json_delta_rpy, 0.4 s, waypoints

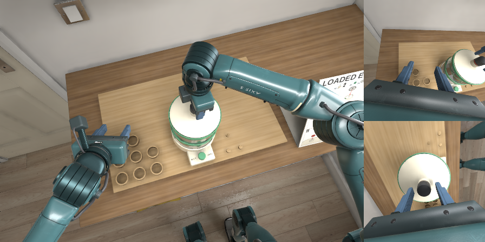R 534 32 1126, 0 0 -100, -100 -3 0, 55. L 517 263 1157, 69 -22 -69, -31 -95 0, 54. Base. Camera 293 134 1682, 35 -8 -93, -28 -96 -2

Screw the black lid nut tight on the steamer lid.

{"right": {"position": {"x": -36.2, "y": -49.7, "z": 44.8}, "rotation": {"roll": 0.1, "pitch": -0.1, "yaw": 0.0}}, "left": {"position": {"x": -0.4, "y": 0.0, "z": 0.3}}}
